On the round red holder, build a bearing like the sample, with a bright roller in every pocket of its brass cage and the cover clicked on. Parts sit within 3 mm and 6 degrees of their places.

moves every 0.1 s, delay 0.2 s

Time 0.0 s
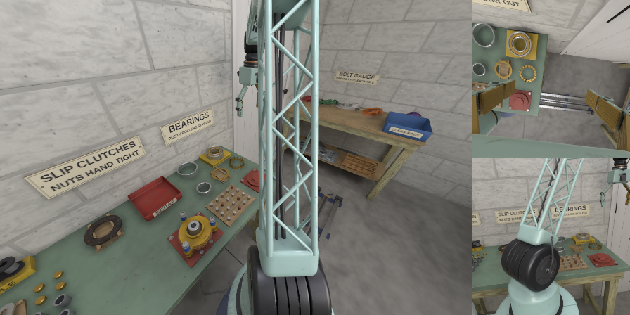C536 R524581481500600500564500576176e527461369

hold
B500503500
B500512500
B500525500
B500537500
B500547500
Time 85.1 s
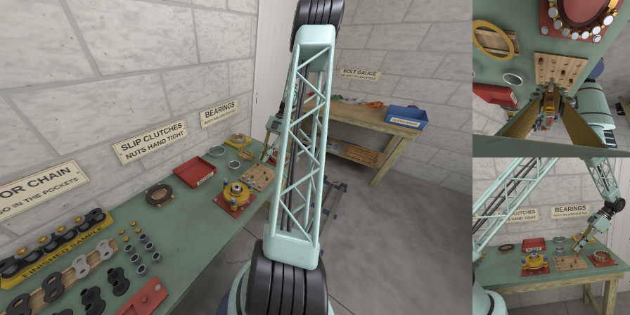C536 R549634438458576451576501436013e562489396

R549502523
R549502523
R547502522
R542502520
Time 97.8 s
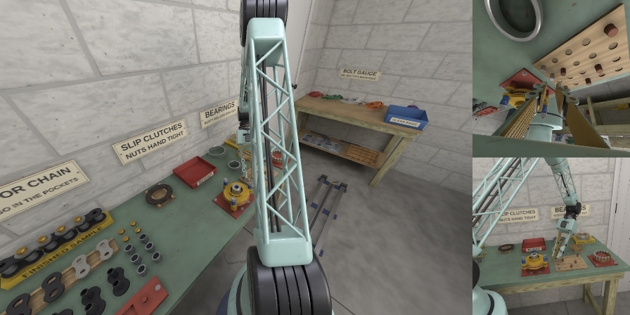C536 R522642411506576436600500509025e522483395

R499512501
R500510500
R500505500
hold
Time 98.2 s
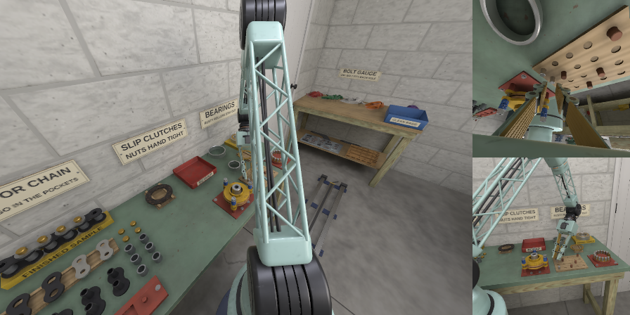C536 R522646411506576436600500509025e521486397

hold
R500500500501500500484
hold
hold
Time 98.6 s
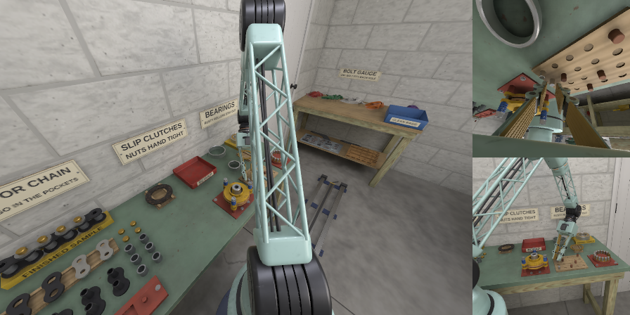C536 R522647411506576436600500509025e521486398

R500500500
hold
hold
R500496500
R500488500
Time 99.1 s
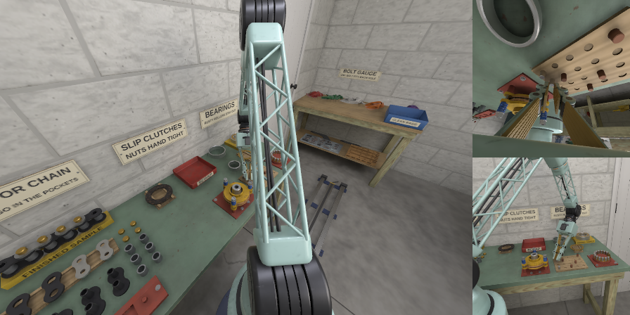C536 R522647411506577436600500509013e521485397

R503478502
R509468507
R519470515
R531480525
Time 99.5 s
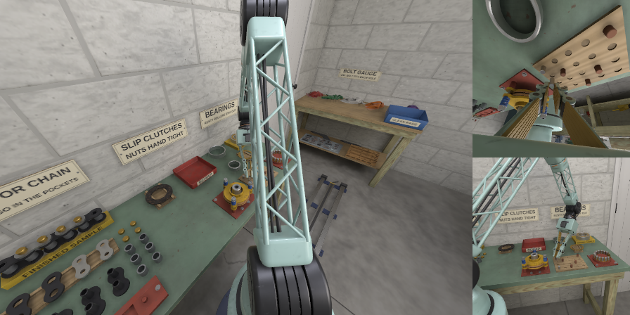C536 R523639412506578437600500509013e523481393

R539493532
R543500535498500500500
R543502535
R543502535
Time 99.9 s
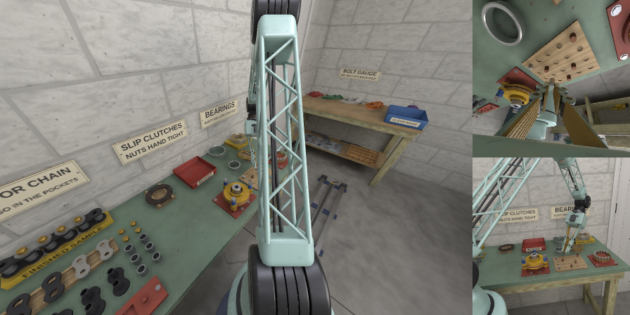C536 R538633424504577436600501508013e532484396

R543502535
R543502535
R543502535
R543502535
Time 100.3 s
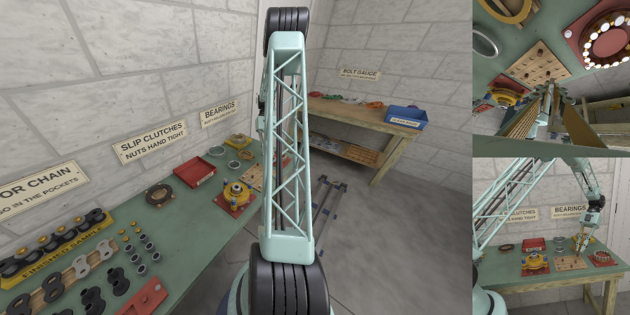C536 R555633439504577436600501508013e542493403

R543502535
R542502535
R541503533
R537503529
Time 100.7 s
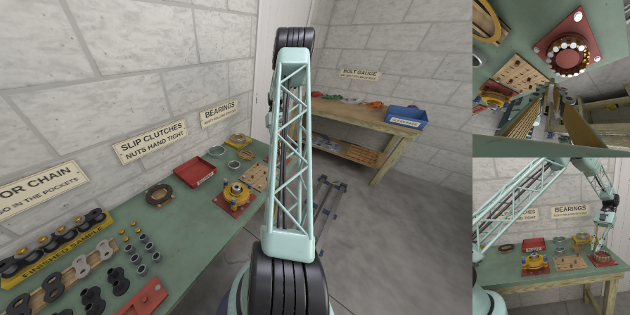C536 R573633453504577436600501508013e552504410

R530502524
R521502517
R512502510
hold
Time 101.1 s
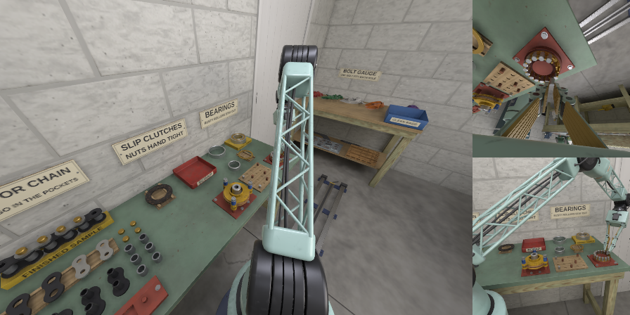C536 R585634463504577436600501508013e559514415

hold
hold
hold
R500503500
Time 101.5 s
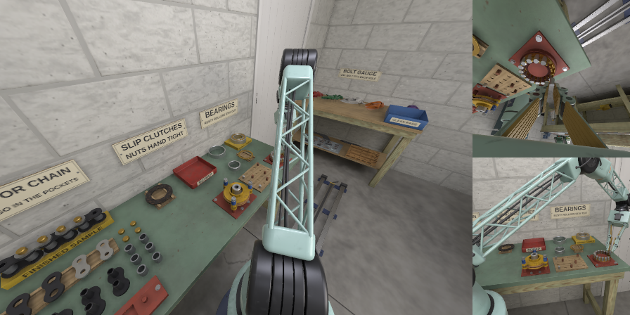C536 R586634464506577436600500509013e559515416

R500506500
R500510500
R500512500
R500513500
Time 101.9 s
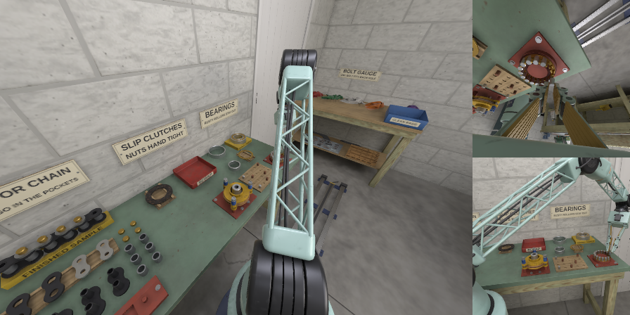C536 R586636464505577436600500509013e559516416

R500512500
R500509500
R500506500500500500510
R500503500500500500508
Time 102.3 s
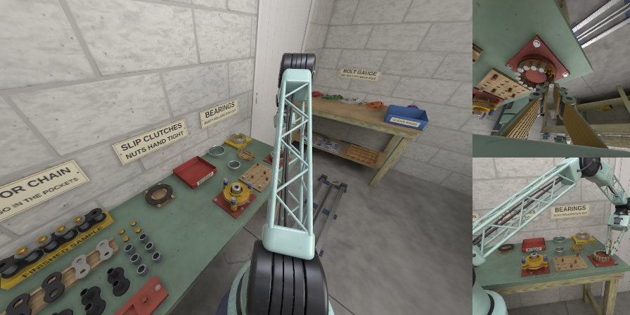C536 R586641464505576436600500509013e560518418

hold
R500500500
hold
hold
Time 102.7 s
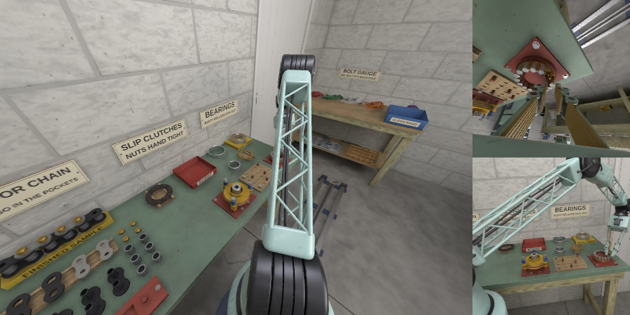C536 R586642464505576436600500509021e560519418

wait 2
R500493500
R498486498500499500504
R490484487501498500500
R481489475500496500500
R473494465500494500500
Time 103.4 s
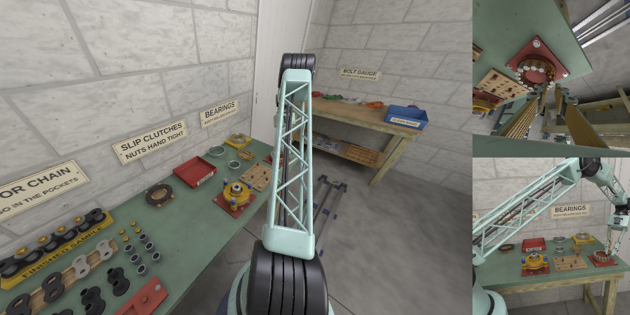C536 R586638463506577436600500509023e558514416

R469498462500493500500
R467499458500493500500
R467500459500493500500
R467500459500493500500
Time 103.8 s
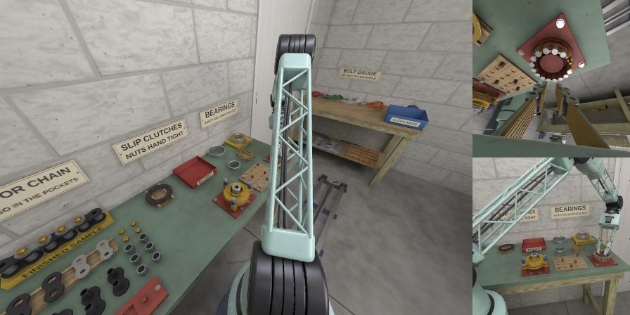C536 R575637449512577437598500518025e549499407

R467500459499493501500
R467500458499493501500
R467500458499493501500
R467499458499494501500
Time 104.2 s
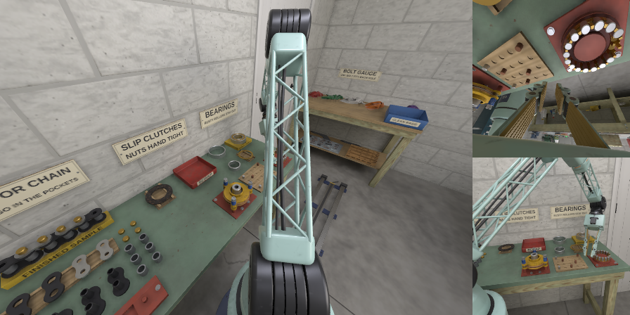C536 R561637432519577439596499529025e538487399

R467500458499494501500
R467501458499494501500
R467501459500494501500
R471504464500494501500
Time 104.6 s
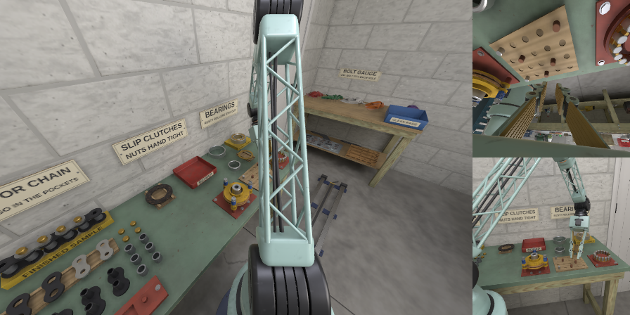C536 R548637414525577441592499538025e526478390

R477507470499495501500
R485512481
R493513492
R498509498
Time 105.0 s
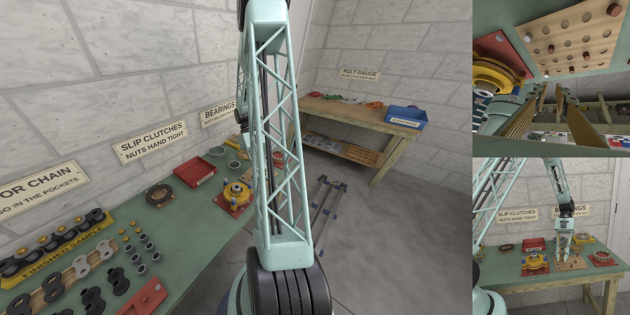C536 R537640400531577444588499547025e517474386

hold
hold
hold
R500506501
